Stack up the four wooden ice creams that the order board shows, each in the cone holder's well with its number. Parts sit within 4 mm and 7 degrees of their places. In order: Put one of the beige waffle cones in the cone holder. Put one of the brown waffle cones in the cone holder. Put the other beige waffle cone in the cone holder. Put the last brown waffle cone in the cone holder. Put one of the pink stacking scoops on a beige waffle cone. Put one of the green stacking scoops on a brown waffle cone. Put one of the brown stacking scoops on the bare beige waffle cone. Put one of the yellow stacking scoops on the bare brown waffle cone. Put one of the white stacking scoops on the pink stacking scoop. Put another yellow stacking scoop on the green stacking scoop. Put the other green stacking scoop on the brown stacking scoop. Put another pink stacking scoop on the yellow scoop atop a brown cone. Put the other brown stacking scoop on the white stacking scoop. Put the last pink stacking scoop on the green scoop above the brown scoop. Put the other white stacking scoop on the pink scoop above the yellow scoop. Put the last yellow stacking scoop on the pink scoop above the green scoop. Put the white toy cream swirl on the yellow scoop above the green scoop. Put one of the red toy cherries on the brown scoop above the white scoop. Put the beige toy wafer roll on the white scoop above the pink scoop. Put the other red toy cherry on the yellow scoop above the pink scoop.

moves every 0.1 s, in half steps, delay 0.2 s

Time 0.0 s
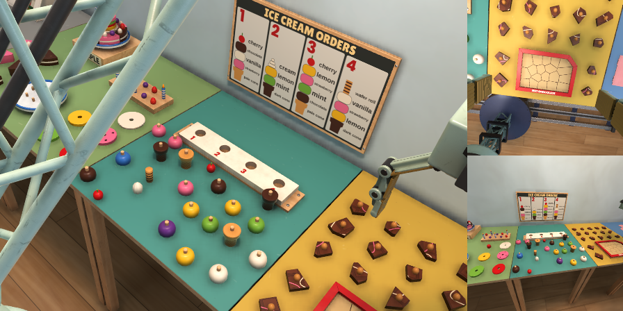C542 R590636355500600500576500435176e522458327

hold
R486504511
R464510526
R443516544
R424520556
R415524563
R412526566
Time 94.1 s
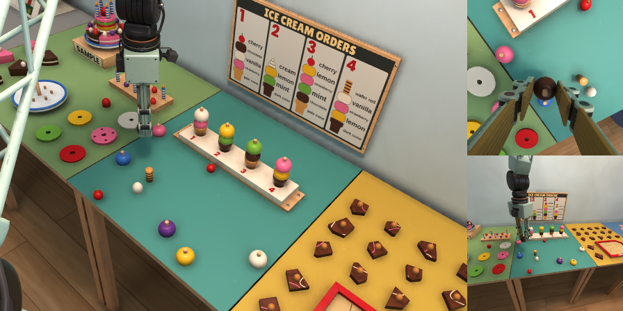C542 R457688486499600499517499401041e452502426

R585472555
R585476555
R582484555
R578494550
R558508538
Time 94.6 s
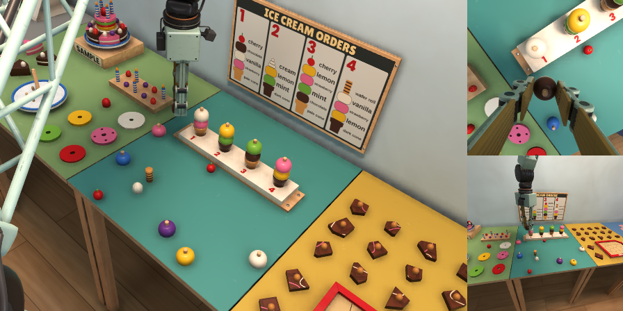C542 R480680500499600499517499401041e466505426

R537516524
R514516512
hold
hold
hold
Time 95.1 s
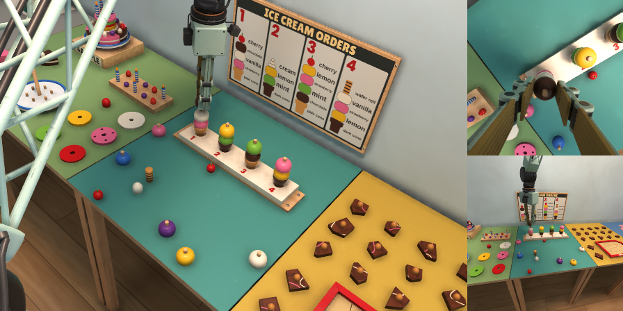C542 R494681509499600499516500401041e474512429

hold
R500506500
R499512498
R499516498
R499514498
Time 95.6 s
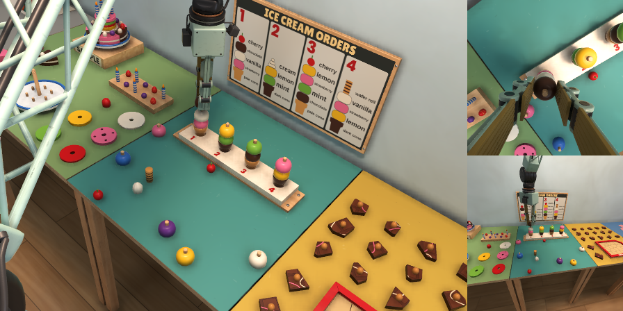C542 R494681508500600500517500401041e473512429

R500514500
R500514500
R500510500
R500506500
R500502500
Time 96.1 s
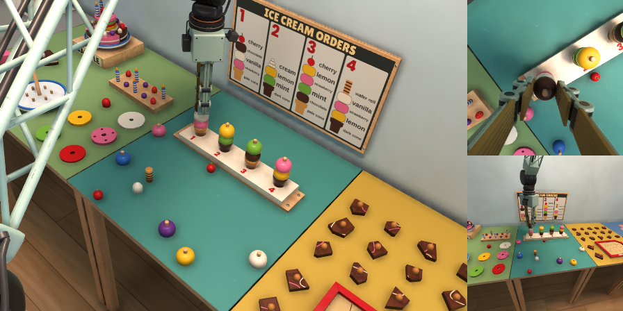C542 R493685508500600500517500401041e473514430

hold
hold
R500502500500500500514
hold
hold
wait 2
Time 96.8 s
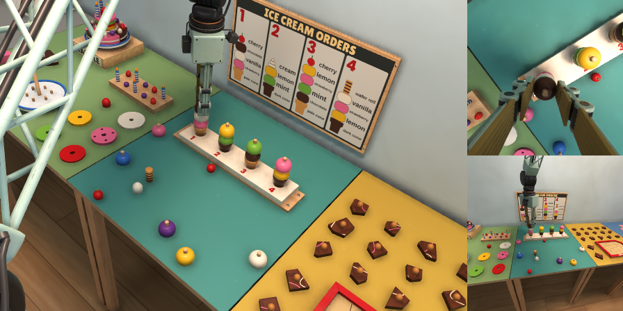C542 R493686508500600500517500401047e474515430

R500500500
R500486500
R498462501
R481444502500500500503
R449446507
R425474512
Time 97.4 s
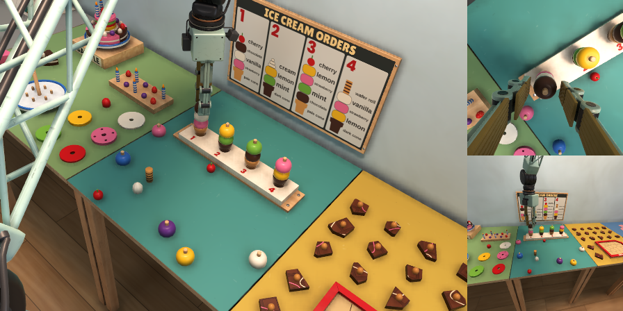C542 R493683508500600500517500401055e473513429

R412518512
R413558510
R419576511
R429580511
R441582509
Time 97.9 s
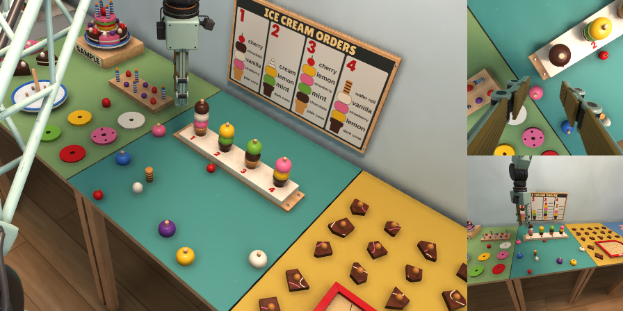C542 R475681511500600500516500401058e461511431

R457574507
R474560503
R490538500
R497516500
hold
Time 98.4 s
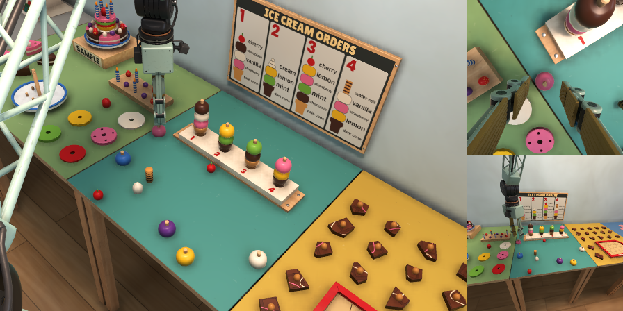C542 R461701513501600499517499401059e453525439

hold
hold
R502526499
R502548499
R502556499
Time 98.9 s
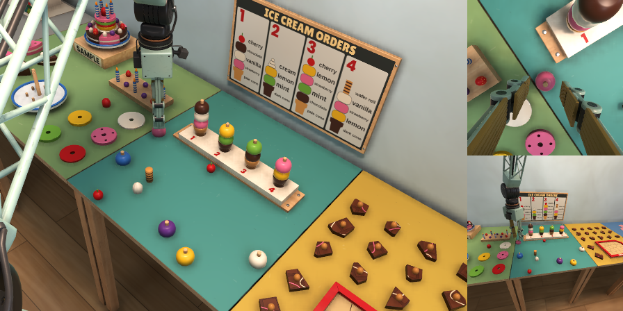C542 R461703513500600500517500401058e453526440

R500540500
R500524500
R500516500
R500504500
hold
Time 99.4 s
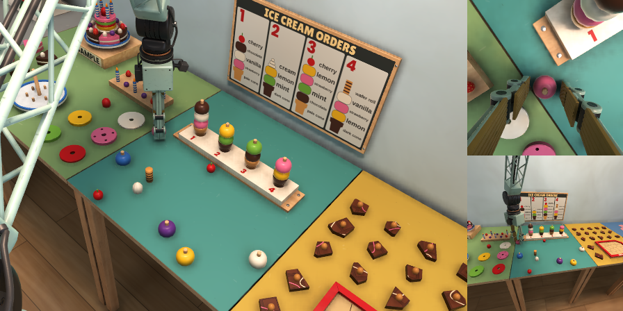C542 R461714513500600499517499401059e454534443

hold
R500500500500502500473
hold
R500500500500500500500
hold
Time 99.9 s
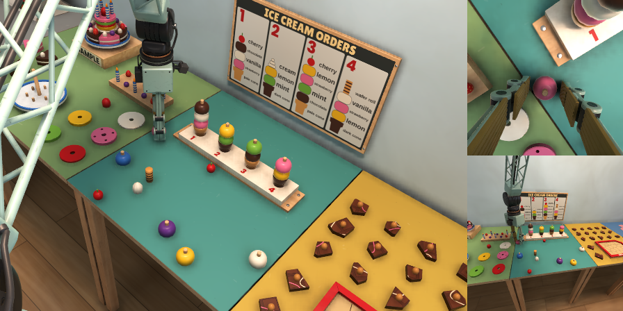C542 R461714513500600500516500401056e454535443

hold
hold
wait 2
R500472500
R500440500
R506406495
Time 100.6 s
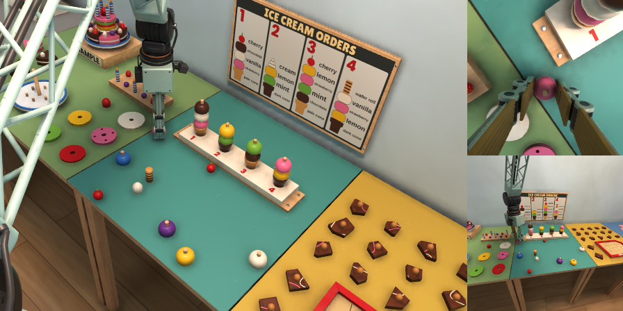C542 R461714513500600500516500401042e454535443

R517396492
R535396482
R553404473
R571420464
R583430456
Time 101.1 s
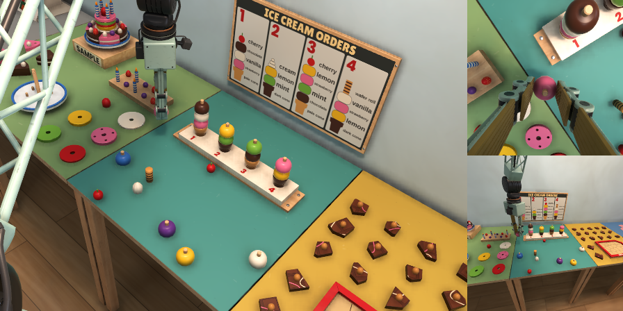C542 R464692511500600501516501401042e455517435

R591444453
R595454452
R601466450
R602472449
R601484447
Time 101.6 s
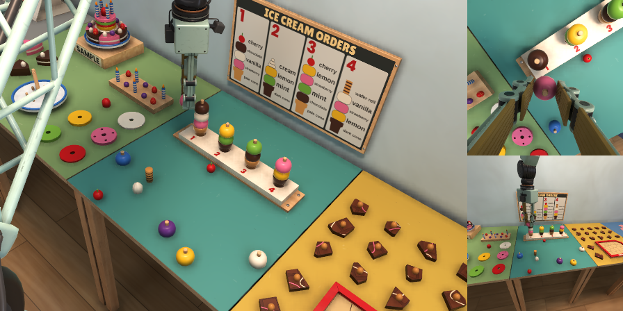C542 R486674500499600501516501401042e469501423

R603490446
R604500447
R601512447
R595528449
R585542455
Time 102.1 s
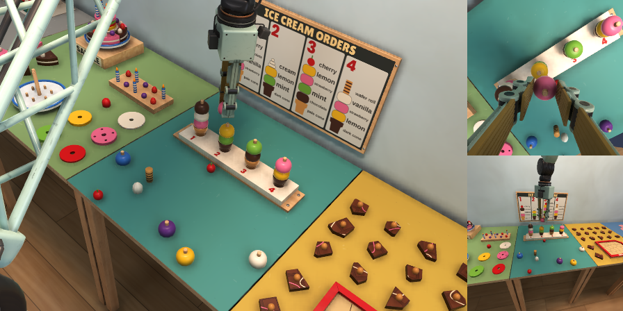C542 R513670486499600501516501401042e486496413

R557548472
R530544486
R509526495
hold
hold
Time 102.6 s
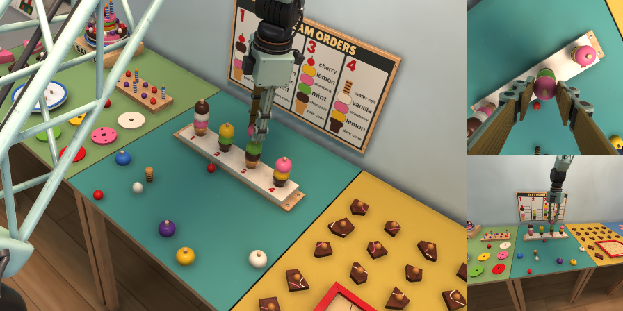C542 R531680476498600500516500401042e500502412

hold
R501508502
R500514500
R500516500
R498514501
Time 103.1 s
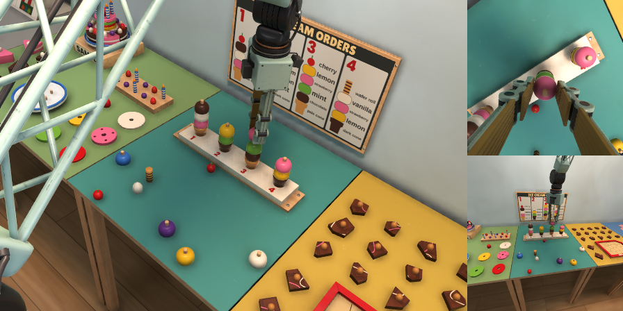C542 R531681476500600500516500401042e499502413

R498512501
R500514500
R500510500
R500506500
hold
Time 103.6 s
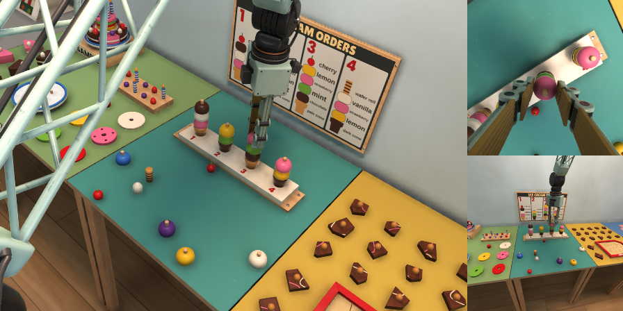C542 R531685476500600500516500401042e500505414

hold
R500502500500500500514
hold
hold
hold
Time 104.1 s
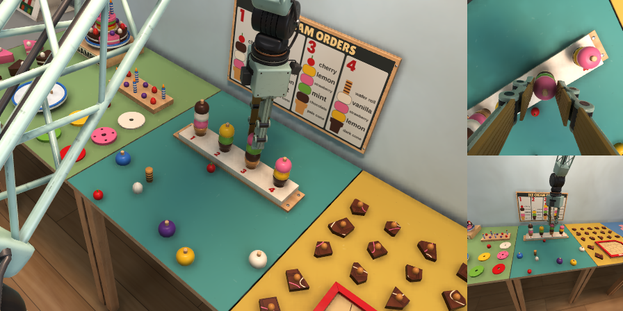C542 R531686476500600500516500401042e500505414

hold
R500500500
R500488500
R500464500
R499436496500500500503
R500418487
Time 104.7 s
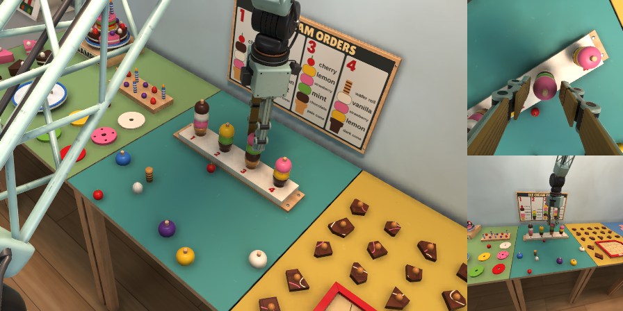C542 R531686476500600500516500401056e500505414

R502436465
R502478429
R503518405
R503532398
R502534401
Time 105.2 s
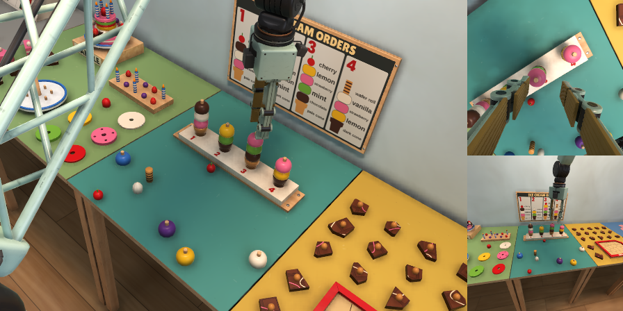C542 R531671468500600501516501401059e498492405

R504536402
R504538402
R502540401
R501542402
R502544403
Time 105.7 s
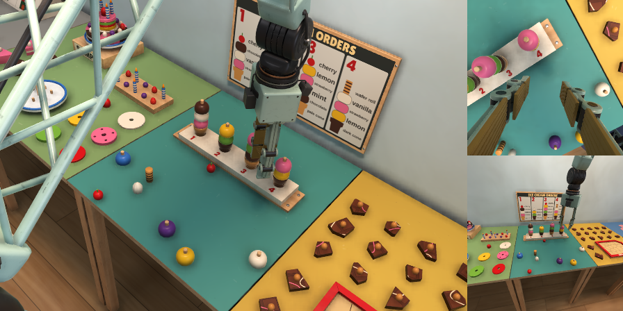C542 R532680441500600502516501401059e505489398

R503546405
R503546405
R503546411
R502548416
R501544430
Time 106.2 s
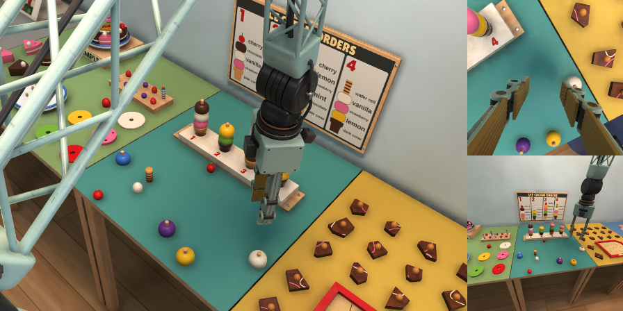C542 R533692416500600501516501401059e516493393

R500538452
R500526474
R500512490
hold
hold
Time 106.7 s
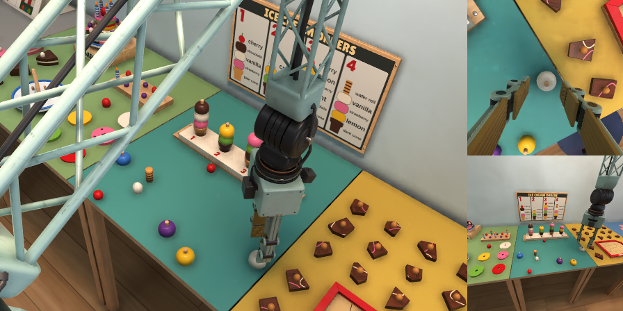C542 R533703400500600501516500401059e526500393

hold
R503524500
R503546500
R503552500
R500538500
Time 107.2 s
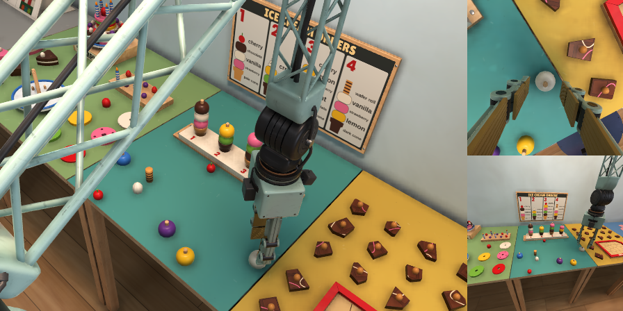C542 R533704400500600500516500401059e527502393

R500524500
R500518500
hold
hold
hold
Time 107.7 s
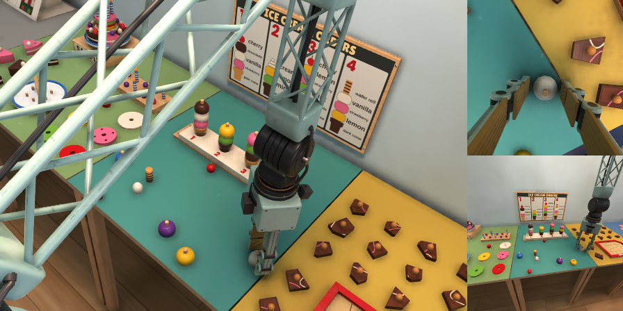C542 R533714400500600500516500401059e531512398

R500500500500500500473
R500500500
hold
hold
hold
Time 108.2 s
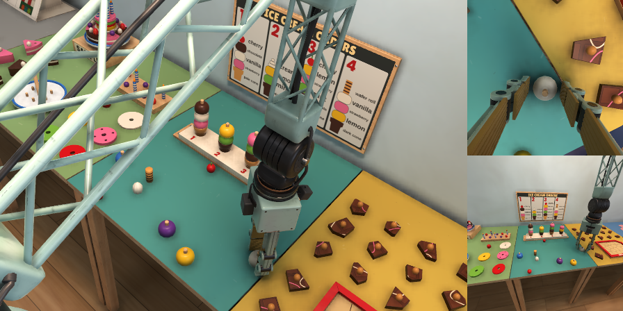C542 R533714400500600500516500401059e532512398

hold
hold
hold
R502478506
R504454517
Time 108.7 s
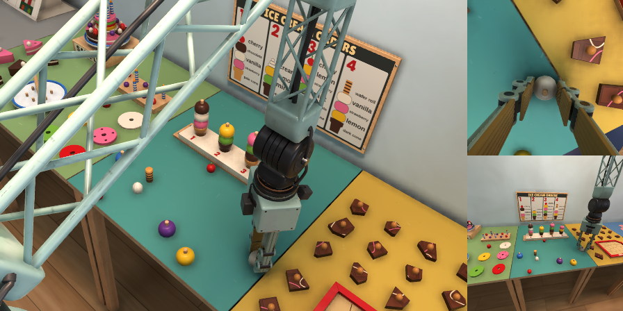C542 R533714400500600500516500401042e531512398

R510438541
R519436565
R523438579
R523440586
R523448589
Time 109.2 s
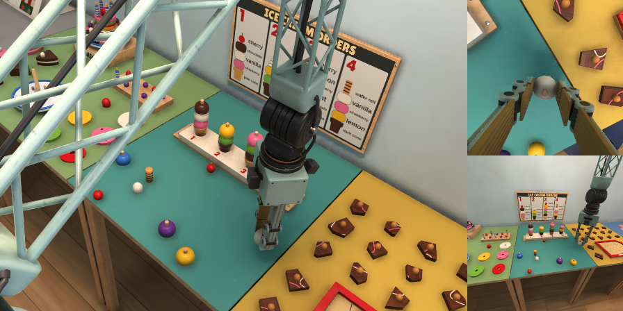C542 R536701410500600499516500401042e525501395

R523448589
R524452588
R526454590
R525456592
R525460592
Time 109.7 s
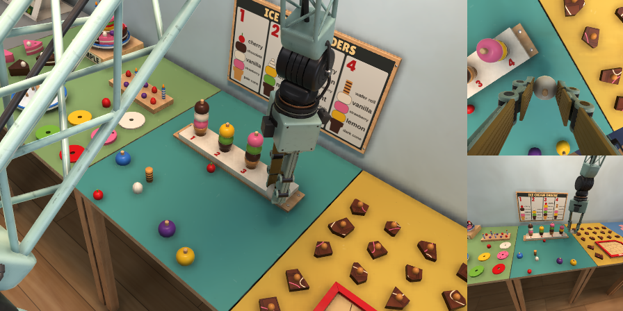C542 R542687433500600499516499401042e515494396

R525470592
R522482585
R517500563
R511516540
R507518518
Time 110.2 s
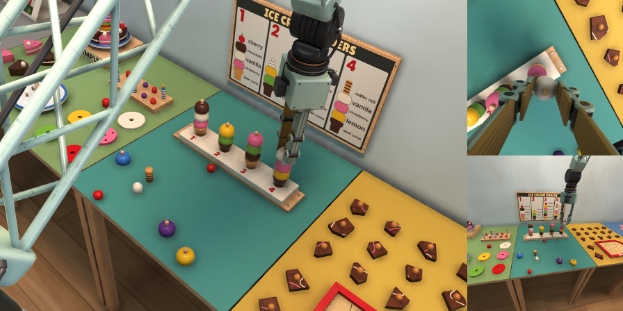C542 R549678456499600498516498401042e512497401

hold
hold
hold
hold
hold
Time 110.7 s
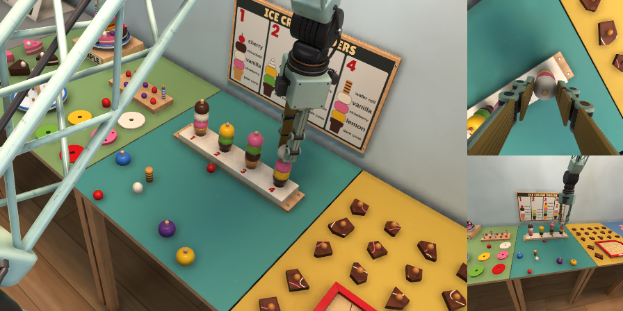C542 R550681460500600500516500401042e512500403

R500506500
R500512500
R500516500
R499516498
R499514498
R502512499
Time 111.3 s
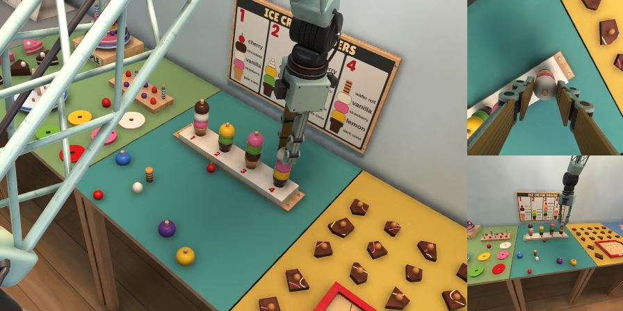C542 R550683459500600500516500401042e513501404

R502508499
R500506500
hold
hold
R500504500500500500513
hold
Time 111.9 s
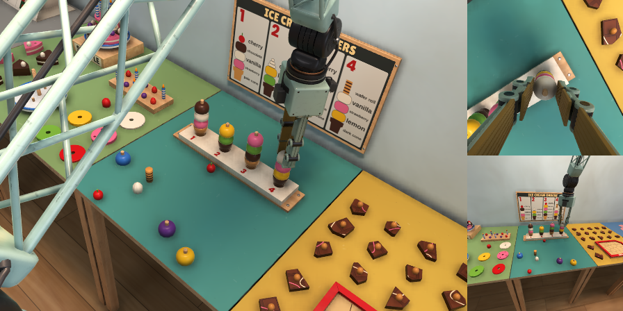C542 R550686459500600500516500401042e514503405

hold
hold
hold
hold
R500484500
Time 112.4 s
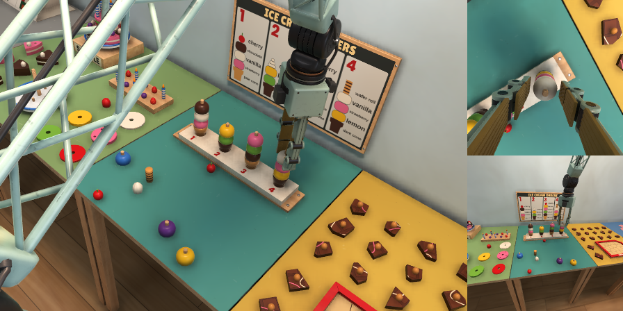C542 R550686459500600500516500401055e514504405

R500460500
R490440490
R473434473500500500503
R452452454
R436484436498500501500
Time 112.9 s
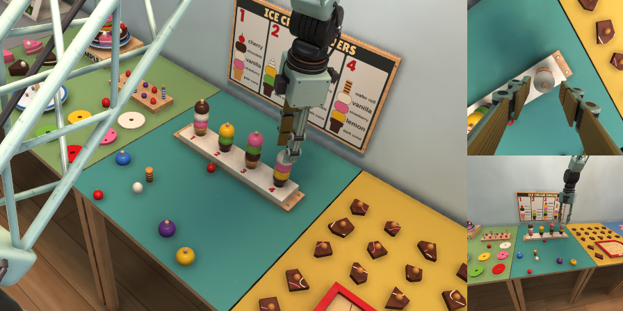C542 R549677458500600500516500401055e512498402

R427514428
R426526424
R425528422
R427532425
R427534428
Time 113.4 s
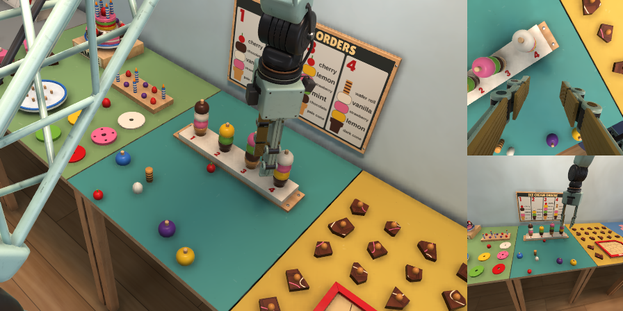C542 R531676440501600501516501401058e504486396

R428538427
R428540427
R428542427
R430542428
R431544430
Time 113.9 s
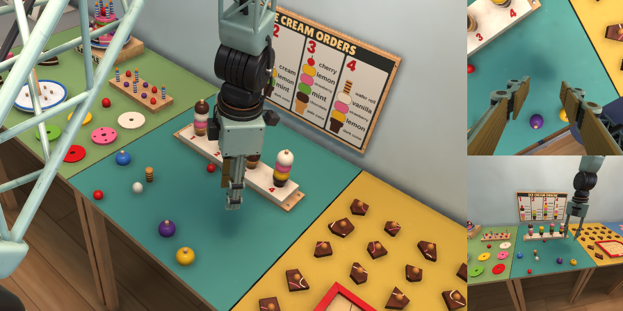C542 R512686421501600501516501401058e499486398

R434546430
R436548436
R445544447
R463538463
R478526479
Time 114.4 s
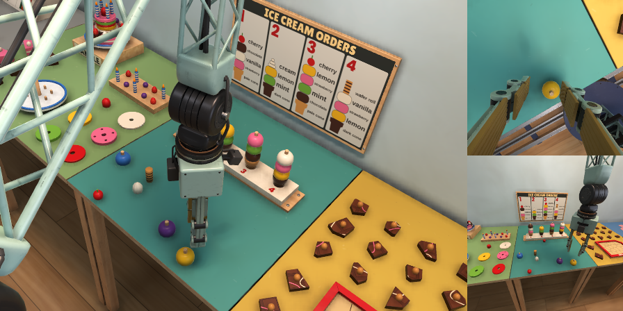C542 R494698403501600501516500401058e496494408

R491512492
hold
hold
hold
hold
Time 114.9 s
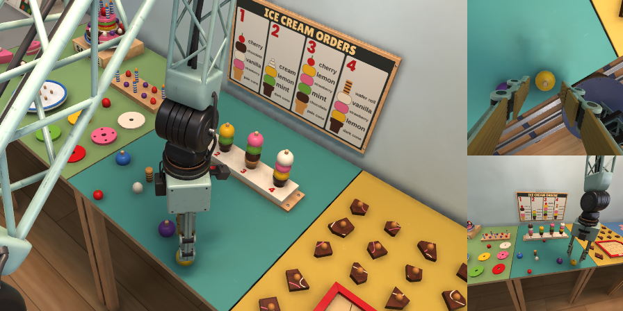C542 R490703399500600500516500401058e496501413

R502524499
R502548499
R503554500
R502540499
R499524498
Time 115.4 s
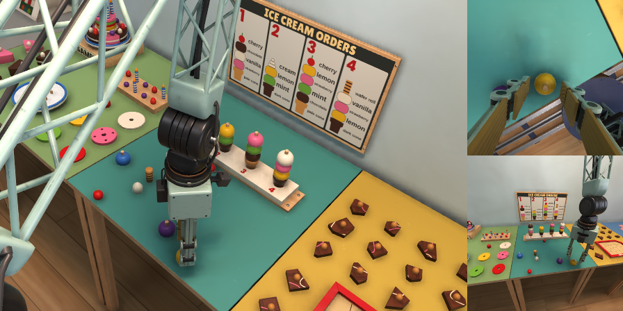C542 R490709399500600499516500401058e498507416

R498514501
R500506500
hold
hold
R499498498500500500473
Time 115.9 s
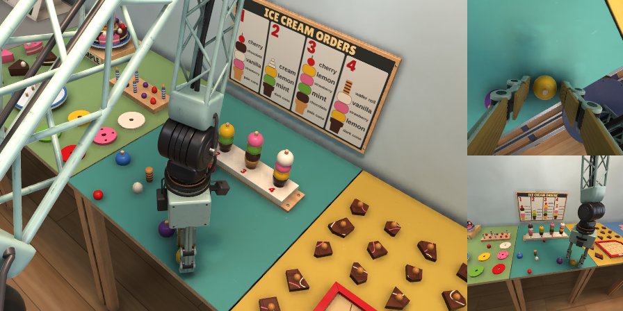C542 R490714399500600500516500401058e500514420

hold
hold
hold
hold
hold
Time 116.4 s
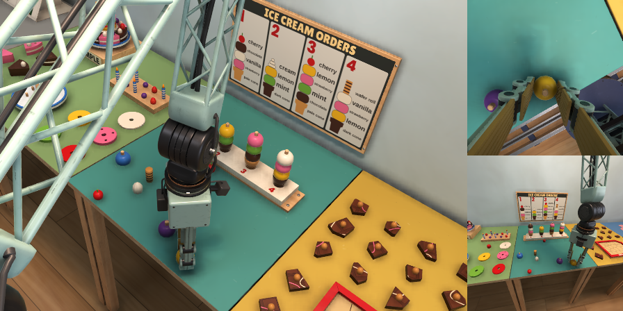C542 R490714399500600500516500401042e500514420

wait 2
R503478507
R509454518
R523440541
R535440566
R541444580
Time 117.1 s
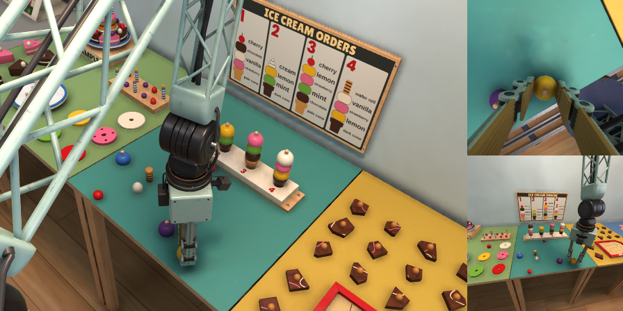C542 R491710401500600500516500401042e499508417

R544444583
R545450585
R545452585
R545454585
R545454585
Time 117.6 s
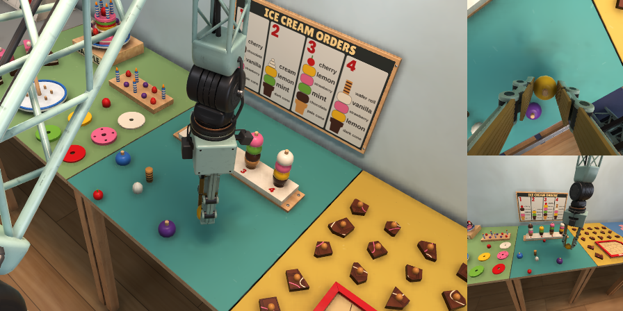C542 R501695420499600498516499401042e495493407

R544454587
R544456587
R547460588
R547462588
R547466588
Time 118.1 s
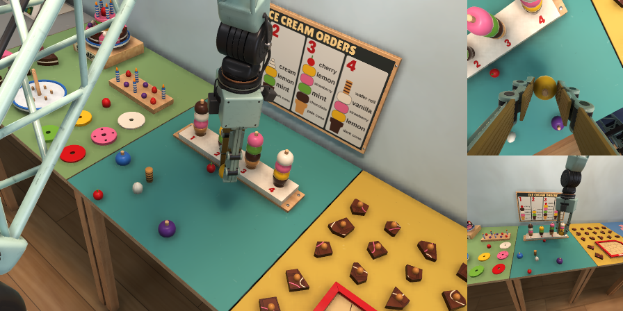C542 R514682443499600498516499401042e494489404

R546468589
R546476589
R542484581
R533502561
R521514539
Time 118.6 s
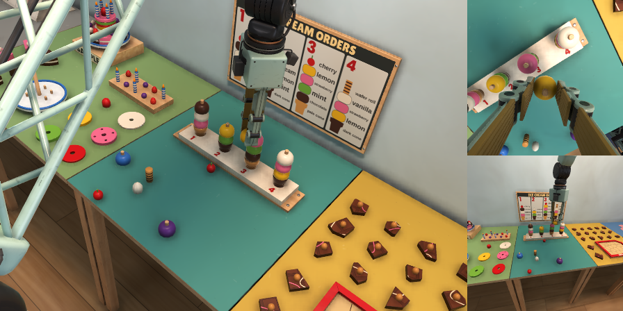C542 R526673466499600498516498401042e496493406

R509514518
hold
hold
hold
R502508499
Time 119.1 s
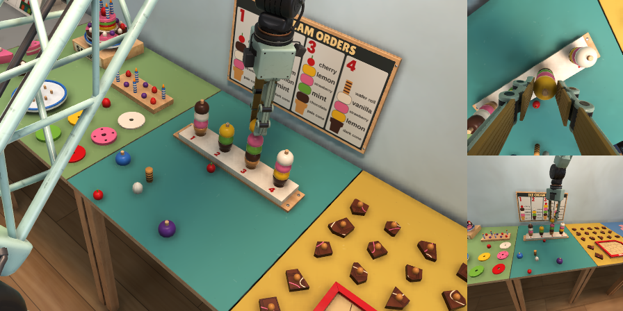C542 R531674476500600499516499401042e498498410

R502514499
R500516500
R500514500
R500514500
R500514500
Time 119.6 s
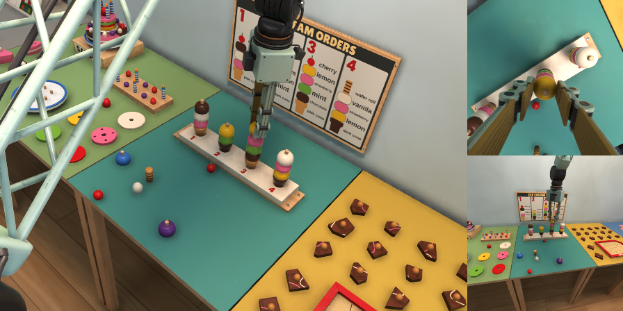C542 R531676476500600500516500401042e498499411

R500510500
R500506500
hold
hold
R499502498500500500514
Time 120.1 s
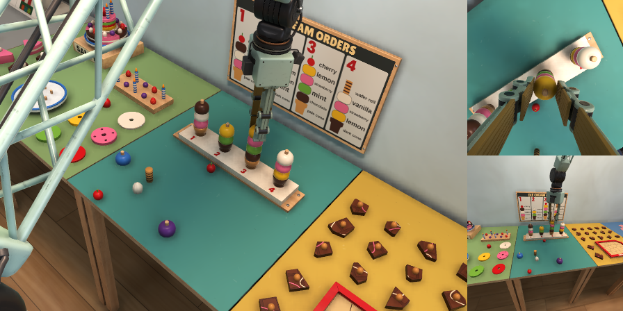C542 R531679476500600500516500401042e499501412

hold
hold
hold
hold
hold
R501486502
